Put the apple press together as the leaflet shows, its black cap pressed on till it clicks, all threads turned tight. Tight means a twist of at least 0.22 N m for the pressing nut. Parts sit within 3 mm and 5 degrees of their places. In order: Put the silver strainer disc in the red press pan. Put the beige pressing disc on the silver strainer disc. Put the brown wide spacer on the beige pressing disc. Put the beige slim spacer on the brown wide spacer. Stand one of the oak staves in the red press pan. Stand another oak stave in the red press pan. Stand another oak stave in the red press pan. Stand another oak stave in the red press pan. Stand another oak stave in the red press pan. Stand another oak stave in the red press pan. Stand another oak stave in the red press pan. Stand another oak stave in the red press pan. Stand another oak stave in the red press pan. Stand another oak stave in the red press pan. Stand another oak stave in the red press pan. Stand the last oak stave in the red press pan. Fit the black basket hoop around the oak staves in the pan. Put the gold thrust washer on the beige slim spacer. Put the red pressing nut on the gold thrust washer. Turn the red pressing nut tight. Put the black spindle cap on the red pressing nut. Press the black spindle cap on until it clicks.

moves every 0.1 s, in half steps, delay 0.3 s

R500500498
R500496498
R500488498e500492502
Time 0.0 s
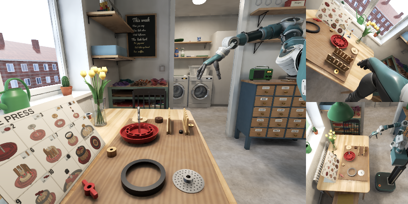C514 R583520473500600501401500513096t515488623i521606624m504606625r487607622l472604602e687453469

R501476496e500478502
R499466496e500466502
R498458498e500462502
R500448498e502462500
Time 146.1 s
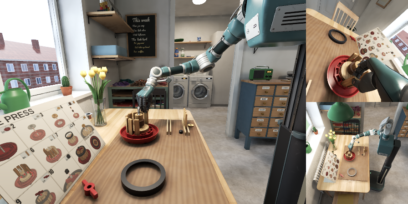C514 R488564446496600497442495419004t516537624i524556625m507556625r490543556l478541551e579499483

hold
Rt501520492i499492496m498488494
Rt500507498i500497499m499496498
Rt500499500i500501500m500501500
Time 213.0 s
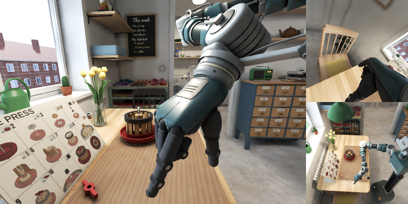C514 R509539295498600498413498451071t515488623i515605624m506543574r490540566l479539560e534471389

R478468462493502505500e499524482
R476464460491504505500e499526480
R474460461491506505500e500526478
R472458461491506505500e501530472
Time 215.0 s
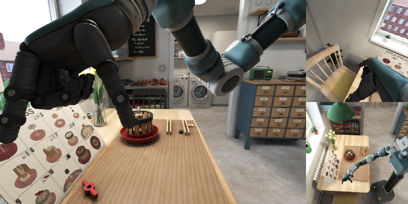C514 R476517286513591460401512496071t515488623i515605624m506543574r490540566l479539560e547508358

R526592577484522463500e553536474
R528586590485522469500e552532482
R523576605486524477500e548528494
R518562625490528488500e542524505
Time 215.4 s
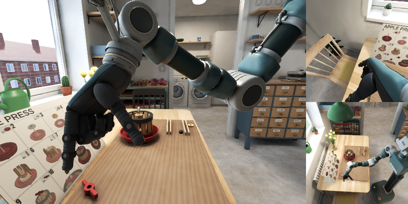C514 R479535300531578446409541507071t515488623i515605624m506543574r490540566l479539560e558518351

R512548646494532497500e540520515
R511534666501536504500e535516522
R514524681506538511500e532514528
R523514688512538514500e531512532
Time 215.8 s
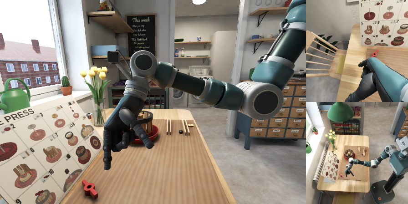C514 R484550324530567432418555519071t515488623i515605624m506543574r490540566l479539560e569525349

R535506692516538513500e529510533
R549502691518538511500e527508533
R562498685521536510500e529506531
R574494675523534508500e530506529
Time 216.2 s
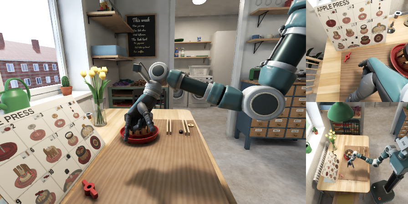C514 R486555364505572430423547543071t515488623i515605624m506543574r490540566l479539560e577528354

R582488666525534506500e528504529
R590484655524532504500e526504527
R596480642524530504500e526502527
R600480628524528502500e524502524
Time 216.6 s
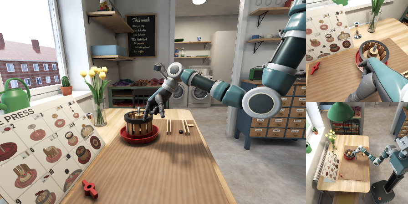C514 R500555403483581443435535568071t515488623i515605624m506543574r490540566l479539560e584530361

R600478616522526500500e523502522
R599476602521524497500e521500522
R595474589521522497500e521500520
R591476576519520497500e519500517
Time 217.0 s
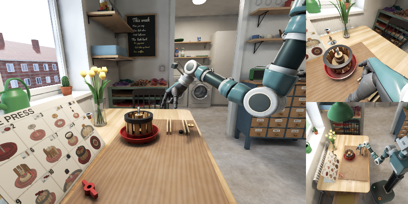C514 R520552434471588462452521585071t515488623i515605624m506543574r490540566l479539560e590531366

R585478563515518496500e516500515
R577480551513516496500e514498512
R568482544513514496500e512498510
R557484534511512496500e511498510
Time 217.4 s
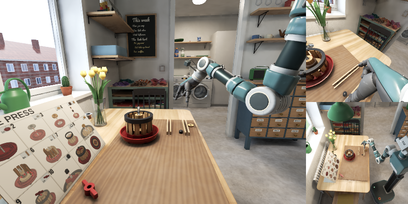C514 R540547454468593479466509594071t515488623i515605624m506543574r490540566l479539560e595531369

R546488526509510497500e509500510
R536490518506506499500e507500509
R525492510504504499500e503498507
R512494504
